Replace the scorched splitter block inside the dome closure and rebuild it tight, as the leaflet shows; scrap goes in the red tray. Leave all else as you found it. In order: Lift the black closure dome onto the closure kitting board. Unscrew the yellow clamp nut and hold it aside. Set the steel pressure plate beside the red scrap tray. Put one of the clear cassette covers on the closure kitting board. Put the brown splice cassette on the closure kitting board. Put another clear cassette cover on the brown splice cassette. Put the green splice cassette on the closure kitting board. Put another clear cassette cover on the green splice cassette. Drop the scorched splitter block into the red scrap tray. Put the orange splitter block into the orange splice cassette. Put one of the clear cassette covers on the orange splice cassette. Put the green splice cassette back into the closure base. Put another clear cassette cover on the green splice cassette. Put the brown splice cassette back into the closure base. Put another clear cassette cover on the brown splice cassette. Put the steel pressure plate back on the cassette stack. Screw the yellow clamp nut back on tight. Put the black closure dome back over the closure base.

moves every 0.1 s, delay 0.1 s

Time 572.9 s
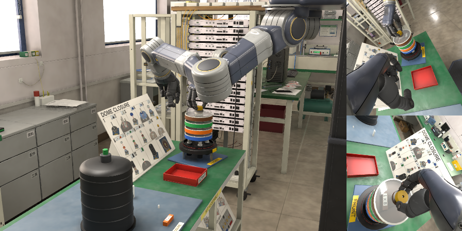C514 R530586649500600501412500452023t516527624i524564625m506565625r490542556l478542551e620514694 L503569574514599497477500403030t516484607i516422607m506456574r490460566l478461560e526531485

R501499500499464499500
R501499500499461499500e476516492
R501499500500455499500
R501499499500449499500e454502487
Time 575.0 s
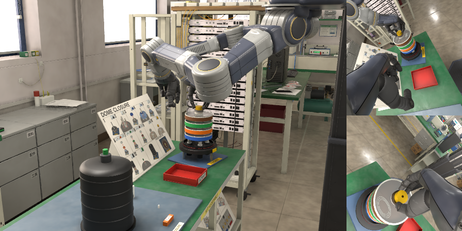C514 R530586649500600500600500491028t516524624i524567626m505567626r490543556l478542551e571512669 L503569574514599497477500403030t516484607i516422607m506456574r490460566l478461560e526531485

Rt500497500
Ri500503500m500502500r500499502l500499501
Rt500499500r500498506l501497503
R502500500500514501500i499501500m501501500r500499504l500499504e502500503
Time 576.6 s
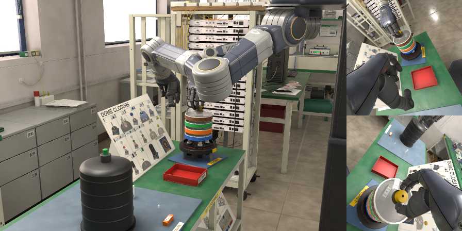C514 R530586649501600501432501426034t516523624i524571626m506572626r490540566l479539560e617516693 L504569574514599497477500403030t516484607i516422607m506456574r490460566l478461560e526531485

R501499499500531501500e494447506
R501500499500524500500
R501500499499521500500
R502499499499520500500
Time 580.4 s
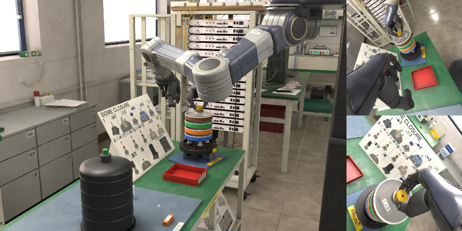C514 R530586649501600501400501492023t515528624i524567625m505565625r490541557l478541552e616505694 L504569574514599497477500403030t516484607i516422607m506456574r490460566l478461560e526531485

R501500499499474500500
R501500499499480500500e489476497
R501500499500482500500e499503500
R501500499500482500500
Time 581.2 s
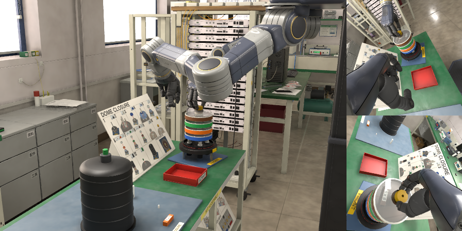C514 R530586649500600500432500427023t515528624i524566625m506565625r490542556l478542551e615510694 L504569574514599497477500403030t516484607i516422607m506456574r490460566l478461560e526531485

R501500499500457500500
R501500499500450500500e461512487
R502500499500447500500
R502500499501447500500e447500478
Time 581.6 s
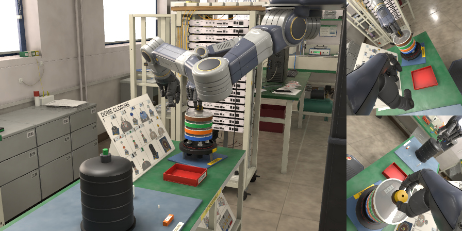C514 R530586649500600500497500400023t515528624i524566625m506565625r490542556l478542551e600516689 L503569574514599497477500403030t516484607i516422607m506456574r490460566l478461560e526531485

R502500499501447500500
R502500499501447500500e451493471
R502500499501447500500
R502500499501446500500e462491469
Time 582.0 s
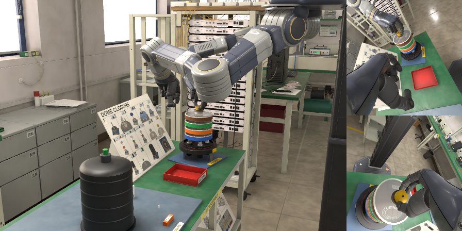C514 R530586649499600499570500429023t515528624i524566625m506565625r490542556l478542551e580513677 L503569574514599497477500403030t516484607i516422607m506456574r490460566l478461560e526531485

R502500500501446500500
R502500500502449500500e475489476
R502499500502467500500
hold
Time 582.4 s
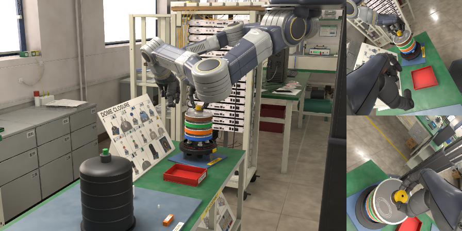C514 R530586649500600499599500489023t516527624i524566625m506565625r490542556l478542551e570509669 L503569573514599497477500403030t516484607i516422607m506456574r490460566l478461560e526531485

R502500501501498500500
Rt499517495i498491497m500494498r499501499
Rt499514496i499493498m500495498
Rt500505499i500497499m500498499r500501500
Rt500499500i500501500m500501500r501499501
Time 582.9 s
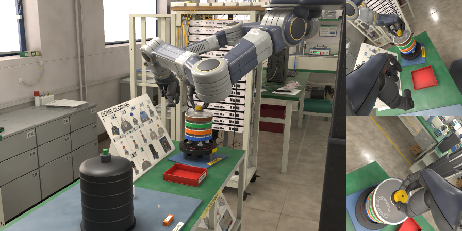C514 R530586649500600500600500491024t516527624i524566625m506565625r490543556l478542551e570509668 L503569574514599497477500403030t516484607i516422607m506456574r490460566l478461560e526531485

Rt500498500i500502500m500502500
Rt500498500i500503500m500503500
Rt500498500i500504500m500504500
Rt500498500i500503500
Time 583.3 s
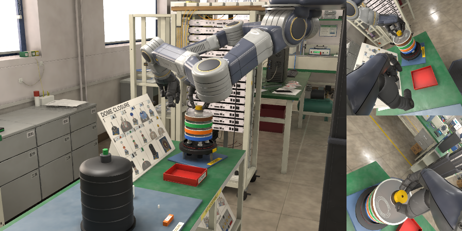C514 R530586649500600500600500491030t516524624i524570625m506568625r491542557l478542551e570509668 L503569573514599497477500403030t516484607i516422607m506456574r490460566l478461560e526531485

Rm500501500
R501499501500502500500m500501500r500498503l501498502
R501499500500520500500m500501500r499499506l500499503
R501500500500541501500l500498506e514509514
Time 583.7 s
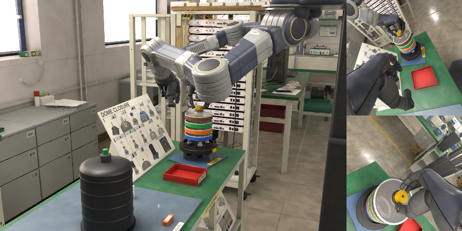C514 R530586649500600500598500478033t516523624i524571625m506570625r490540560l478540553e571510669 L503569573514599497477500403030t516484607i516422607m506456574r490460566l478461560e526531485

R501500501500551501500t499500500m500501500r500500503
R502500501499553500500r500500502l500500502e529509525
R502499500499553500500r500500502l501500502
R502499500500553501500r500500502e543507529
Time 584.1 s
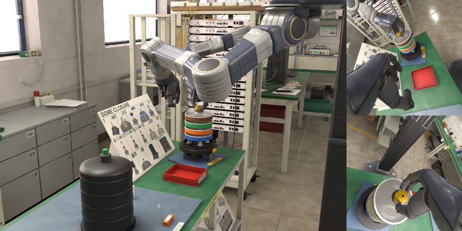C514 R530586649500600500552500415034t515522624i524571625m506571625r490540564l478539557e584514680 L503569574514599497477500403030t516484607i516422607m506456574r490460566l478461560e526531485

R502499500500553501500r500500502
R502499500500552501500r500500502l500500501e548503523
R501499499500552501500
R501499499499552501500e543493515
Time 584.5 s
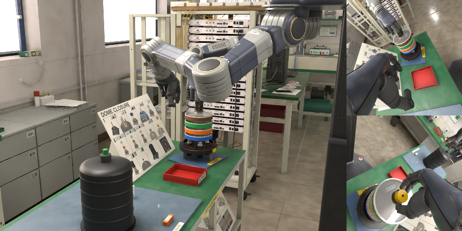C514 R530586649501600501475501403034t515522624i524571625m506571625r490540566l478539559e605515691 L504569574514599497477500403030t516484607i516422607m506456574r490460566l478461560e526531485

R501499499499547501500
R501499499500540501500e516473507
R501500499500535501500
R502500499500527500500e495463501 Le499500501
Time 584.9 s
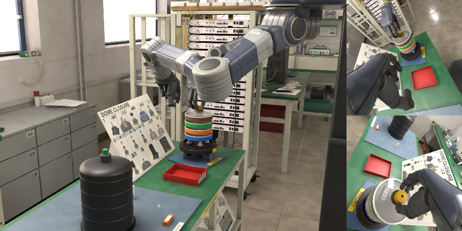C514 R530586650500600501422500438034t515522624i524571625m506571625r490540566l478539559e614504694 L504569574514599497477500403030t516484607i516422607m506456574r490460566l478461560e526531485

R502499498500519500500
R501499499500515501500
R501499499500514500500
R502499499500514500500e485479493
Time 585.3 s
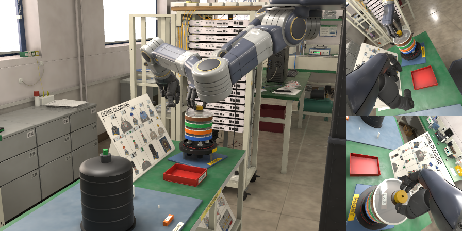C514 R530586649500600500408500460034t515522624i524571625m506571625r490540566l478539559e608489692 L503569574514599497477500403030t516484607i516422607m506456574r490460566l478461560e526531485

R502500498500514500500
R502500498499515500500
R501500500500523500500
R501500501501532500500
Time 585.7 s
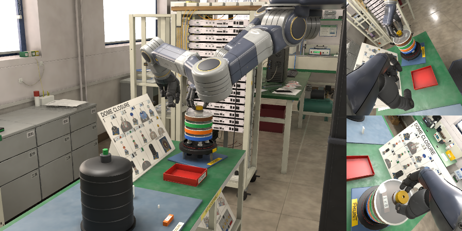C514 R530586649501600500401501485034t515522624i524571625m506571625r490540566l478539559e612498694 L503569574514599497477500403030t516484607i516422607m506456574r490460566l478461560e526531485

R500499501501539501500
R500499500500546501500e487548490
R499499499500551500500
R500499499501553500500e459536478
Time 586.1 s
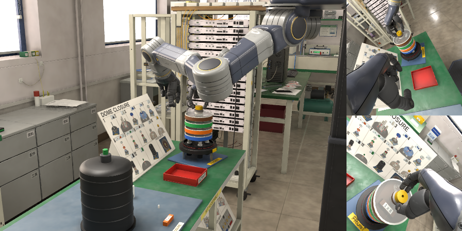C514 R530586649500600499414500551034t515522624i524571625m506571625r490540566l478539559e609520690 L504569574514599497477500403030t516484607i516422607m506456574r490460566l478461560e526531485

R501500499501553499500e453525474
R501500499501553499500e453520471
R502500499501549499500
R503501499501530499500
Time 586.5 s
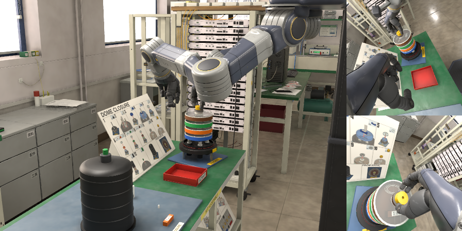C514 R529586649499600500476500597034t515522624i524571625m506571625r490540566l478539559e591531679 L503569574514599497477500403030t516484607i516422607m506456574r490460566l478461560e526531485

R503501499500510499500
hold
hold
Rt500504500i500496500m500497500
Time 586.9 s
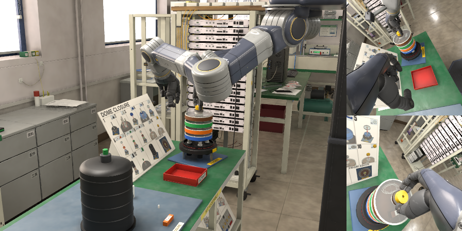C514 R530586649500600500484500599034t515522624i524571625m506571625r490540566l478539559e590532677 L504569574514599497477500403030t516484607i516422607m506456574r490460566l478461560e526531485

Rt500505500
Ri500496500m501496500
Rt500501500i500496500m501496501
Rt500499500i500495500m500501500
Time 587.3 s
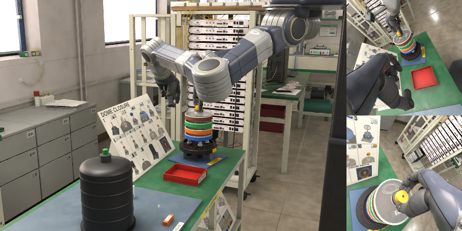C514 R530586649500600500484500599027t515525625i524566625m507567626r490540566l478539559e590532677 L503569574514599497477500403030t516484607i516422607m506456574r490460566l478461560e526531485

Rt501504499i499499499m500499499
Rt501512497i499497499m500496498r500500498l501500498
Rt501514497i499496499m500495499r500500497
R501499500500497500500t501510498m500496499r500500497l501500497
R501499500500478500500t501511498i499495499m499495499r500500497e511486514
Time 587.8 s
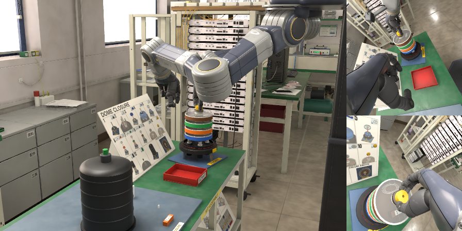C514 R530586649500600500482500598025t515528624i524567625m507568625r490540563l479539557e590532677 L503569573514599497477500403030t516484607i516422607m506456574r490460566l478461560e526531485

R501499501500458500500r500500497l501500498
R501499501500449500500t501512497i499494498m500493498r500500497l500500498e537473530
R501499501500447501500t500514496r500500497l500500498e541469528
R501499501500447501500t500516495i499493498m500493497l500500498
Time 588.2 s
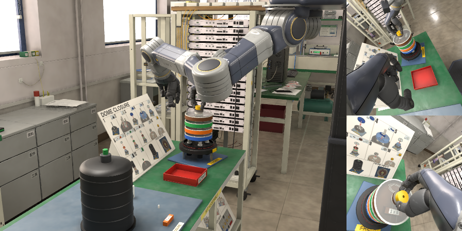C514 R530586649500600500422500563023t516527624i523565625m506566625r490540560l479539554e604521689 L504569574514599497477500403030t516484607i516422607m506456574r490460566l478461560e526531485

R501499501500447500500t499517495r500501497l500501498e535461518
R501499501499452500500l500501498
R501500500499458500500e503449505 Le499499501
R501499500499464501500r499501499l500501499
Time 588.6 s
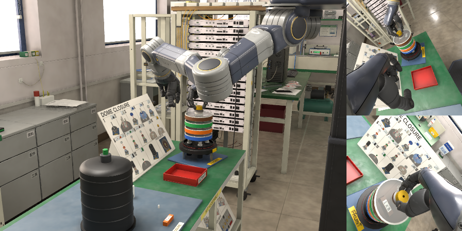C514 R530586649501600500400501494023t516528624i523565625m506567625r490541557l479540552e613501694 L504569574514599497477500403030t516484607i516422607m506456574r490460566l478461560e526531485

R500499501499475501500
R500499501500484501500e482466491
R500499501500487500500t499516495r500501499l500501499e487481493
R499499501500487500500
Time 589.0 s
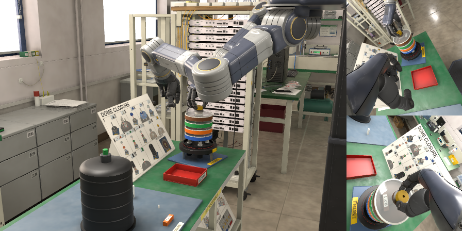C514 R530586649501600500407501465023t516528624i523565625m506567625r490542556l478541551e606486691 L503569573514599497477500403030t516484607i516422607m506456574r490460566l478461560e526531485

R499499501500487501500
R499499501500487501500
R499499501500487500500
R499499501500482500500
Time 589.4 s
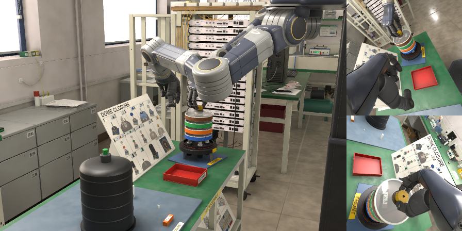C514 R530586649501600500415501447023t516528624i523565625m506567625r490542556l478542551e612497694 L504569574514599497477500403030t516484607i516422607m506456574r490460566l478461560e526531485

R499499501500472500500t497516495r500501500e507538501
R499498501499464500500
R499499500499458500500e479529492
R499499500500452501500
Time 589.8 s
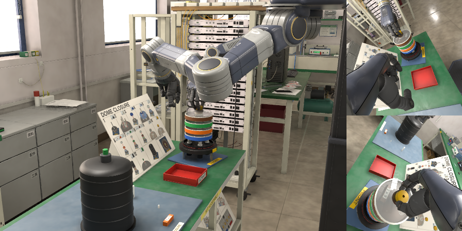C514 R531586649501600500453501412023t515528624i523565625m506567625r490543556l478542550e610511693 L504569574514599497477500403030t516484607i516422607m506456574r490460566l478461560e526531485

R499498500500448501500e455508484
R499499499500447500500
R498498499500446499500e446499473
R499498499500446499500
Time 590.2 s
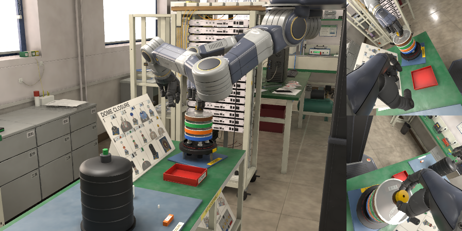C514 R530586650500600501531501405023t515529624i523565625m506567625r490543556l478542550e591513684 L504569574514599497477500403030t516484607i516422607m506456574r490460566l478461560e526531485

R499499498500447500500e453494468
R500498498500447500500
R500498498500446500500e466492470
R500498497500447499500
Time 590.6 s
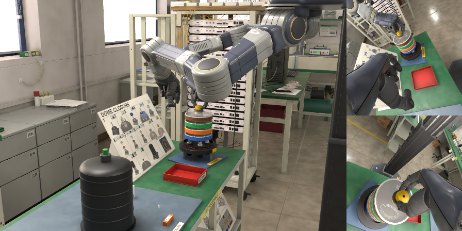C514 R530586650499600500590501457023t514529624i523565625m506567625r490543556l478542550e574510673 L503569574514599497477500403030t516484607i516422607m506456574r490460566l478461560e526531485

R501498497501461499500t498515496m500491497e482492481
R501498497500482500500
R501498498500495500500
hold
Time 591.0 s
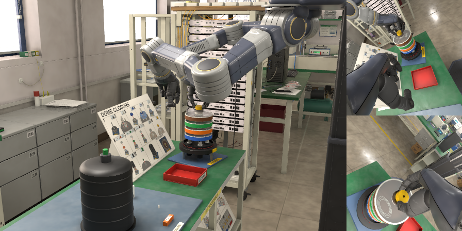C514 R530586650500600500600500491023t514529624i523565625m506567625r490543556l478542550e570508668 L503569574514599497477500403030t516484607i516422607m506456574r490460566l478461560e526531485

Rt498514496i500493498
Rt499507498i500497499m500496499
Rt501500500i499500500m500501500
Rt500498500i499502500m500501500
Rt500497500i500503500m500502500
